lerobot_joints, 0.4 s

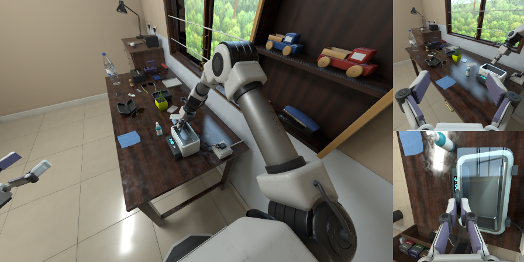R joints 122 8 83 38 -32 -36, 679 -226 191, 25 36 -90, 0 -93 -37, 8. L joints 159 61 132 105 -31 -8, 536 276 406, 75 -66 -7, -66 -75 -2, 96. Torso joints 678. Camera 126 -35 742, 61 -33 -72, -47 -88 0
{"right_j1.pos": 122.3, "right_j2.pos": 7.6, "right_j3.pos": 83.4, "right_j4.pos": 38.2, "right_j5.pos": -31.9, "right_j6.pos": -35.7, "right_grip.pos": 8, "left_j1.pos": 159.2, "left_j2.pos": 61.3, "left_j3.pos": 131.7, "left_j4.pos": 104.6, "left_j5.pos": -30.6, "left_j6.pos": -8.0, "left_grip.pos": 100, "t1.pos": 677.9}

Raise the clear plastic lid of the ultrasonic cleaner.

{"right_j1.pos": 126.3, "right_j2.pos": 15.3, "right_j3.pos": 81.3, "right_j4.pos": 26.1, "right_j5.pos": -36.7, "right_j6.pos": -30.6, "right_grip.pos": 14, "left_j1.pos": 159.2, "left_j2.pos": 61.2, "left_j3.pos": 131.7, "left_j4.pos": 104.7, "left_j5.pos": -30.7, "left_j6.pos": -8.0, "left_grip.pos": 100, "t1.pos": 677.7}
